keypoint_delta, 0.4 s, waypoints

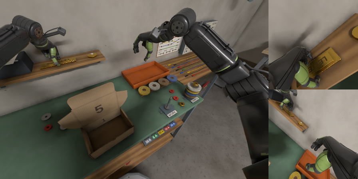R 35 229 490, -21 95 22, -64 -30 71, 52, tips 15 13 125, 24 80 125, 6 80 125, -10 40 66, -22 39 60. L -434 296 539, -1 100 0, 46 0 -89, 40, tips 14 -9 117, 15 -83 117, 6 -44 74, -10 -40 66, -21 -39 60. Base. Camera 594, 0 69 72, 100 0 0

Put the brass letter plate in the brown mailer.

R500500500503501497497499503t500500500i500500500m500500500r500500500l501500499 L500515500497500505501499497t501501500i501507491m500500500r499500500l500500501 B500500500
